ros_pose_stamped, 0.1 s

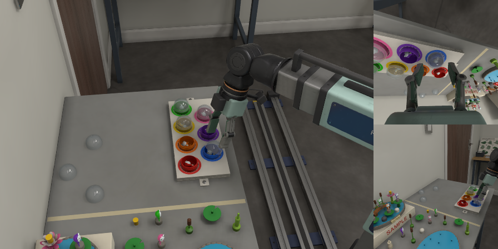R 133 -537 70, 32 -4 -95, 36 93 8, 56. Base. Camera 720 -100 861, -51 -48 -72, -68 73 0
pose: {position: {x: 0.1329, y: -0.5374, z: 0.0700}, orientation: {x: 0.188, y: 0.968, z: 0.010, w: 0.165}}
gripper: {position: 0.0562}
base: {forward: 0.0000, left: 0.0000, turn_left: 0.000}

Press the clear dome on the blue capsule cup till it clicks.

pose: {position: {x: 0.1213, y: -0.5367, z: 0.0660}, orientation: {x: 0.075, y: 0.959, z: -0.012, w: 0.274}}
gripper: {position: 0.0555}
